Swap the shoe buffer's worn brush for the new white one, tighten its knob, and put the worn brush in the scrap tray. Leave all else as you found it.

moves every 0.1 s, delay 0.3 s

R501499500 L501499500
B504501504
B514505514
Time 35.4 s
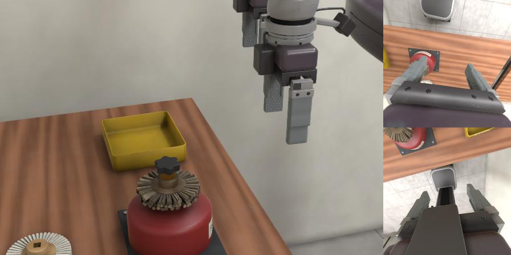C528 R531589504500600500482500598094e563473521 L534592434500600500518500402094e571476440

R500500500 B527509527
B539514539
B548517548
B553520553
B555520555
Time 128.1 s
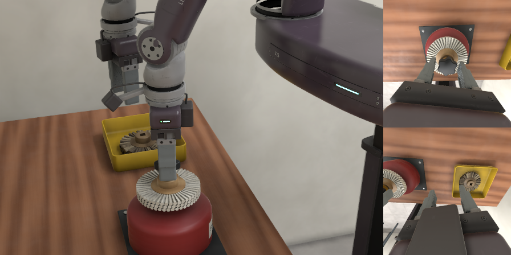C528 R465613511500600500452500588058e493492507 L489626460500600500496500600055e526512444

L501499499501466500500
L501499499501452500500
L501499499500447500500
L502499499500447500500
L502499500500447500500
L501500500500447500500
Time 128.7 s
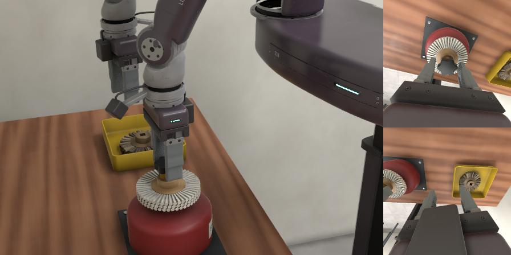C528 R465613511500600500452500588058e493492507 L489626460500600500463500593055e525512444

L501500500500448500500
L501499499500447499500
L501499499500447499500
L501499500500447500500
L502499500500447500500
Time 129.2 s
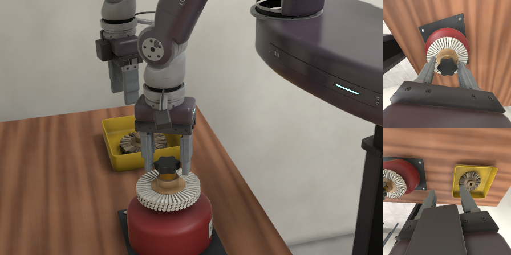C528 R465613511500600500452500588058e493492507 L489626460500600500402500519055e526512444

L502499500500447500500
L502499499500447500500
L501499499501447500500
L501499500501446500500
L501499500500447500500
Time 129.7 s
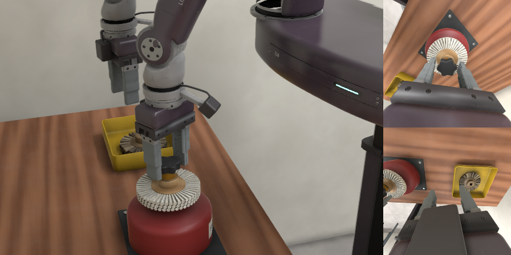C528 R465613511500600500452500588058e493492507 L489626460500600500439500421055e525512444

L502499500500447500500
L502499500500447500500
L501499499500447500500
L501499499500447500500
L501499500500447500500
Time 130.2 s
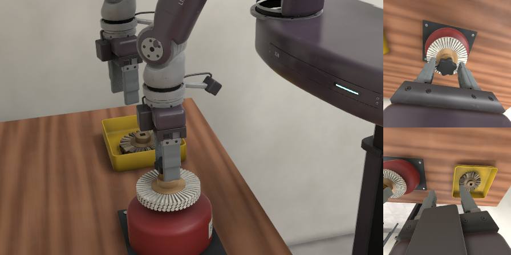C528 R465613511500600500452500588058e493492507 L489626460500600500535500406055e526512444

L501499500501447500500
L502499500501447500500
L502499499500448500500
L501500499500447500500
L501500500500459500500
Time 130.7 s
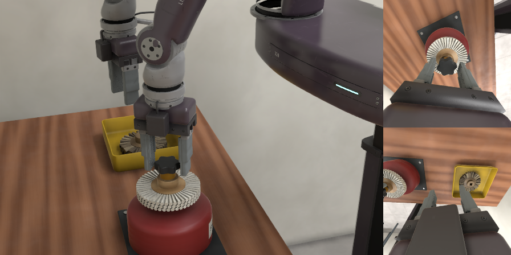C528 R465613511500600500452500588058e493492507 L489626460500600500598500480055e525512444

L501499500500481500500
hold
hold
hold
L502499500500500500460
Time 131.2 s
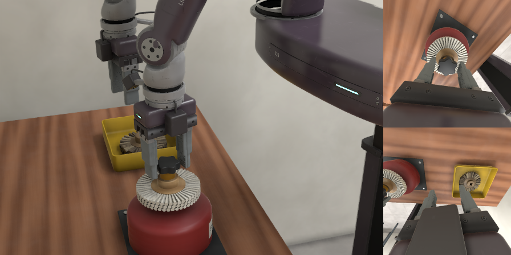C528 R465613511500600500452500588058e493492507 L489626460500600500584500554055e525512444

L502499500500500500460
L501499499500500500460
L502499500500500500490
L502499500500512500490
L502499500500532500490
L502499500500546501500
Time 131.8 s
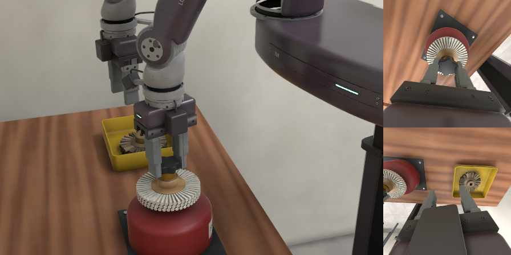C528 R465613511500600500452500588058e493492507 L489626460500600500584500554040e525512444

L502499500500550501500
L502499500500550501500
L502499500500550501500
L502499500500550501500
L502499500500551501500
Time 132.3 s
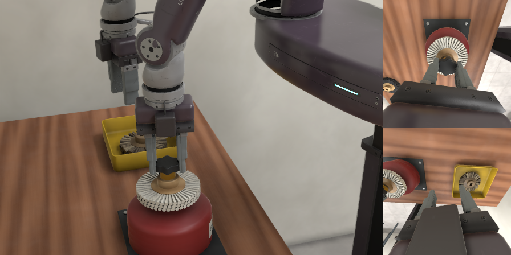C528 R465613511500600500452500588058e493492507 L489626460500600500600500506040e526512444

L503499500500551501500
L503499499500550501500
L503499499501550501500
L503499499501551501500
L503499499501550501500
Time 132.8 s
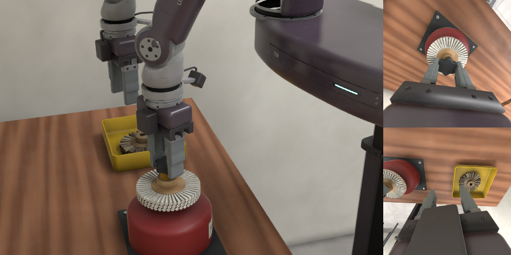C528 R465613511500600500452500588058e493492507 L488626460501600500555499417040e525512444

L503499499501550501500
L503499499501551501500
L503499499501550501500
L503499498501551500500
L503499498501551500500
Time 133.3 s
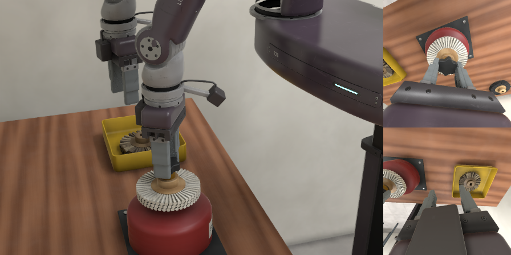C528 R465613511500600500452500588058e493492507 L488626460500600499474500404040e526512444

L503499498501550500500
L503499498501550500500
L503499498501551500500
L502499498501551500500
L502499498501542500500
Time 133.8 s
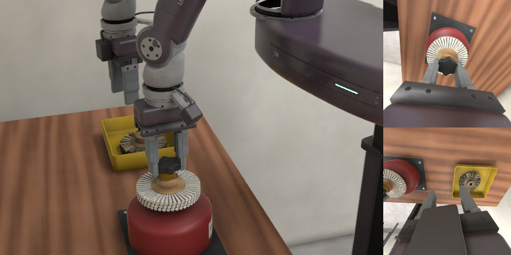C528 R465613511500600500452500588058e493492506 L488626460500600499406500465040e526512444

L502499498501528500500
L502499498500519500500
L502499498500517500500
L502499498500517500500
L502499498500518500500
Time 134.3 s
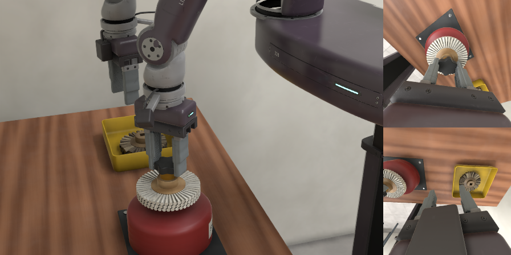C528 R465613511500600500452500588058e493492506 L489626460500600500412500548040e526512444

L502499498500515500500
hold
hold
L501499499500500500500
hold
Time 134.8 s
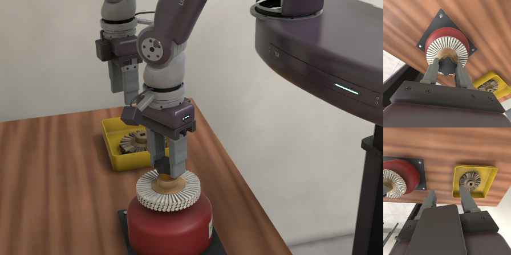C528 R465613511500600500452500588058e493492506 L489626460500600500429500571040e526512444

hold
hold
L501499499500500500530
hold
hold
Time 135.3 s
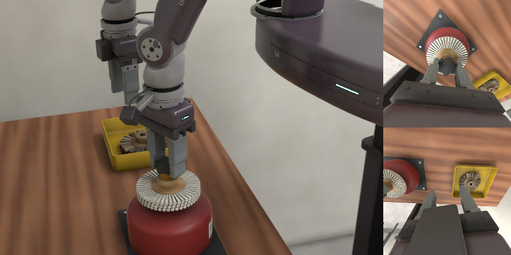C528 R465613511500600500452500588058e493492506 L489626460500600500430500571040e526512444

L502499500
L502498500
L502487499500503501500
L502472498500504500500
L505462492500502500500
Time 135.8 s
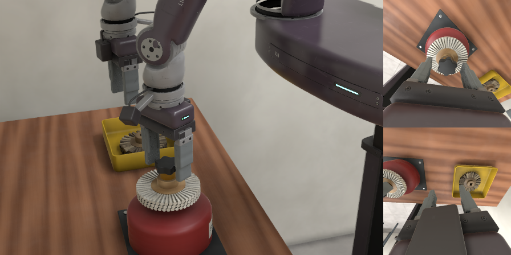C528 R465613511500600500452500588058e493492507 L489626460500600500430500571070e526512444

L510458483
L515463475
L518471471
L516480473
L513486479
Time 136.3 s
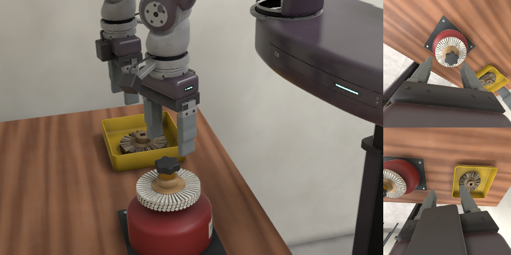C528 R465613511500600500452500588058e493492507 L491610455499600500433499574070e531500440

L508492488
hold
hold
L501499499
hold
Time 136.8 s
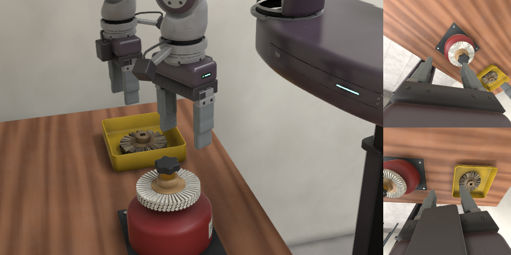C528 R465613511500600500452500588058e493492507 L497602444500600500433499574070e538489432

L502499499
hold
hold
hold
hold
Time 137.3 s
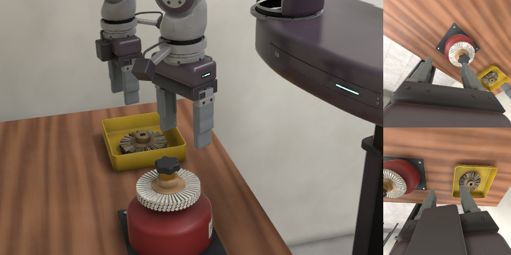C528 R465613511500600500452500588058e493492507 L497602444500600500433500574070e538489432

hold
hold
hold
hold
hold
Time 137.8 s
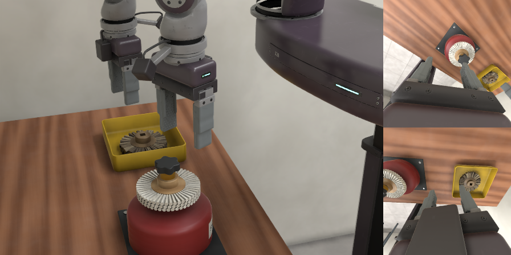C528 R465613511500600500452500588058e493492507 L497602444500600500433500574070e538489432

done
